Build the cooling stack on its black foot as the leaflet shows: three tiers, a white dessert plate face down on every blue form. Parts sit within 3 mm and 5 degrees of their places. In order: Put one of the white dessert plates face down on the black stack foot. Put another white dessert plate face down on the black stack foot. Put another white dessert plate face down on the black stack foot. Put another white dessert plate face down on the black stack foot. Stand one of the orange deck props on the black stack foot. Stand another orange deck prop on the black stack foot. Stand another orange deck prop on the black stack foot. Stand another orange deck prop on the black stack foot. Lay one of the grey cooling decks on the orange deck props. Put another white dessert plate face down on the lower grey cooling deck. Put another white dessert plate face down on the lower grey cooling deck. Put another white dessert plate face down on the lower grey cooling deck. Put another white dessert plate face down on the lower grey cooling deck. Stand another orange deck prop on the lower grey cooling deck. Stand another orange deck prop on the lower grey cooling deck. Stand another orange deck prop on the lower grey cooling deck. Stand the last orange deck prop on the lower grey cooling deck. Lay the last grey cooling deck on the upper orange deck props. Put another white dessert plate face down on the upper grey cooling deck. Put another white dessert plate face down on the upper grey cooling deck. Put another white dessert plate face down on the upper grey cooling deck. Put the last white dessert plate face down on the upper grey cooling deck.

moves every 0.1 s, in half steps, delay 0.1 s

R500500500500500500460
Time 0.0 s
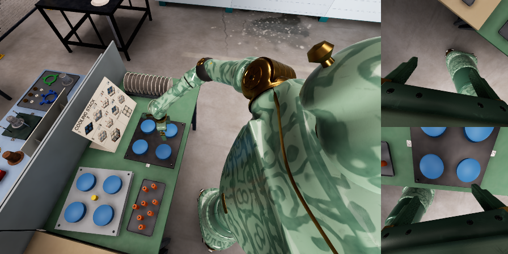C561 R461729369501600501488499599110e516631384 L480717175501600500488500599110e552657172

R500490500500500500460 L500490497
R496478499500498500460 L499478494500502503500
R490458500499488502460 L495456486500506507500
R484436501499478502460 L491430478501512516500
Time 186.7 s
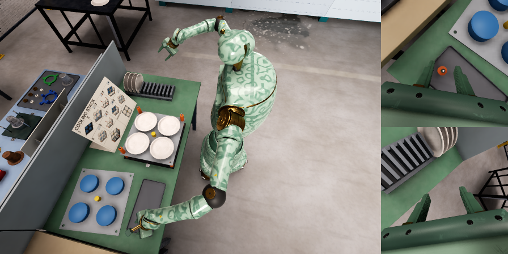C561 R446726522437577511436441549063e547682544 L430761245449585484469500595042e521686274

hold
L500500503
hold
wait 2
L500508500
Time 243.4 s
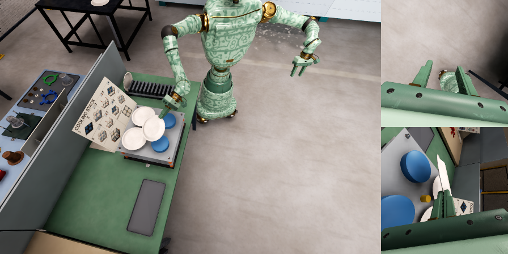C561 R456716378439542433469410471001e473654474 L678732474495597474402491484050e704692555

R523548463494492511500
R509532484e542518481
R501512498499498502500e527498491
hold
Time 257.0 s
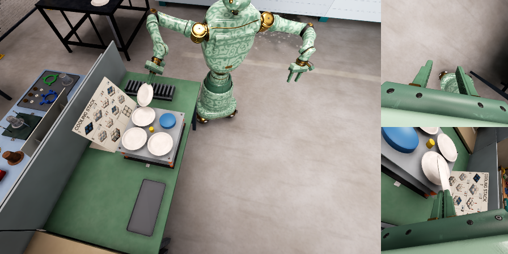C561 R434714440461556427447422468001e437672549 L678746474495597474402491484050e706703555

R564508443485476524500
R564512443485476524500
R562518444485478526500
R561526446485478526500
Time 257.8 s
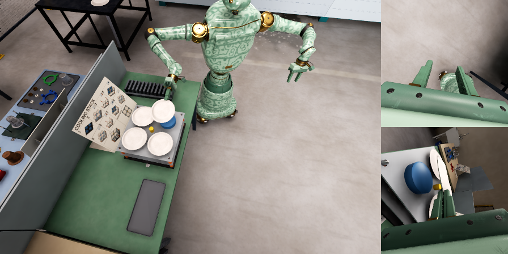C561 R461724415475526407489404476001e434686522 L678746474495597474402491484050e706703555

R512534491
R503516500
hold
R499500502
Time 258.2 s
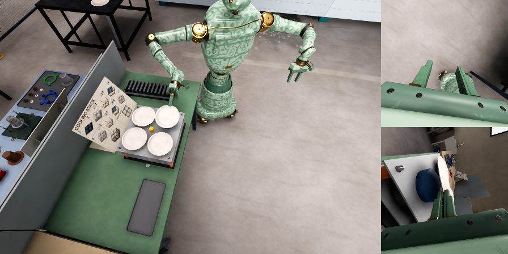C561 R465731412479522405495402479001e435690516 L678746474495597474402491484050e706703555

hold
R499502502500500503500
R498510499
R497518498
R497524498
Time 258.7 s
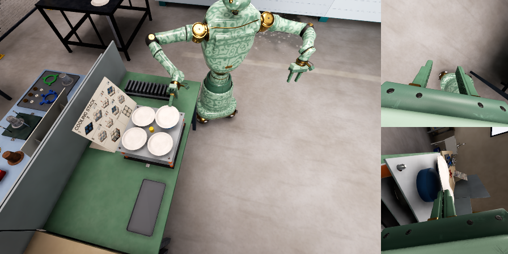C561 R465733412479522405496402479001e435690516 L678746474495596474402491484050e706703555

R498524499
R498520499
R500516500
R500510503
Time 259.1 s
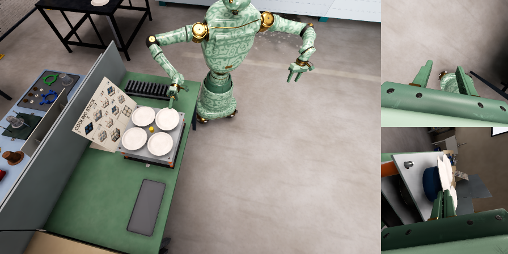C561 R464738411479522405496402479001e436692513 L678746474495597474402491484050e706703555

R499502502
hold
hold
R500500500500500500540
R502500501500500500540
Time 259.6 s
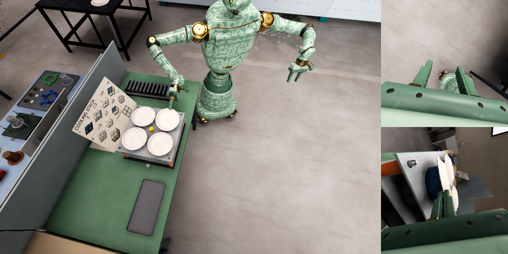C561 R464739411479522405496402479001e436692513 L678746474495597474402491484050e706703555

R502498501500500500540
R499498502500500500523
hold
R500500500
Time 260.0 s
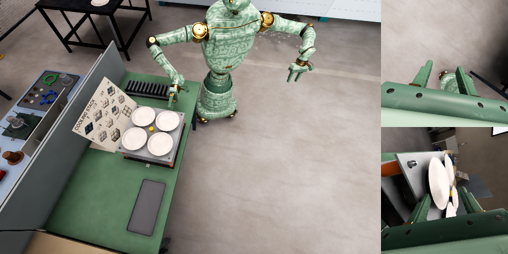C561 R464739411479522405496402479063e436692513 L678746474495597474402491484050e706703555

R500500503
R504496515
R503488530
R488470549
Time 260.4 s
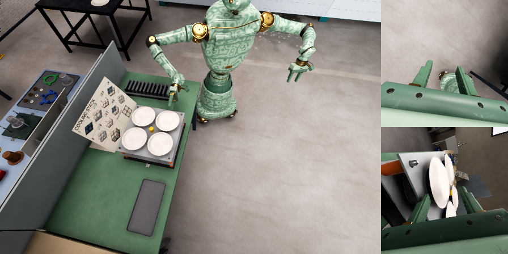C561 R464738414479522405496402479063e435691516 L678746474495597474402491484050e706703555

R473454565
R464452573e491450591
R462460574
R469472557
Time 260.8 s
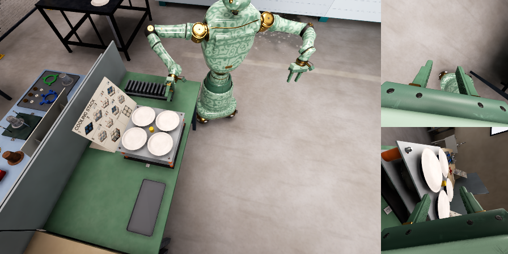C561 R459729428479522405496402479063e434683528 L678746474495597474402491484050e706703555

R481484535
R491494516
R495498504
hold
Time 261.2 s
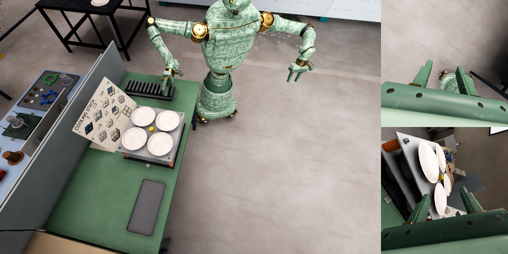C561 R455727434479522405496402479063e434677540 L678746474495596474402491484050e706703555

hold
hold
hold
hold
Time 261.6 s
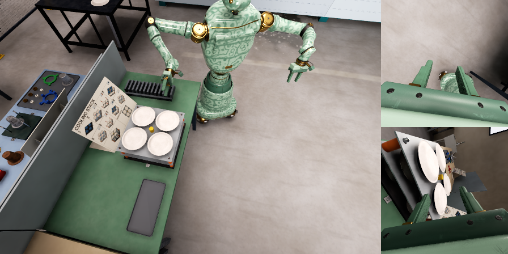C561 R455727434479522405496402479063e434677540 L678746474495597474402491484050e706703555

hold
hold
hold
hold
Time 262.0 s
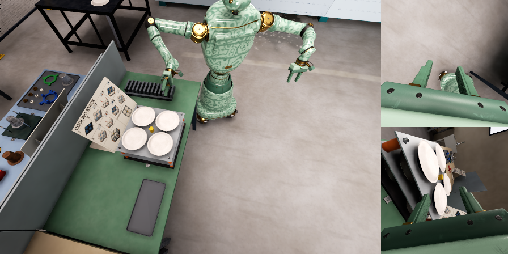C561 R455727434479522405496402479063e434677540 L678746474495597474402491484050e706703555

done
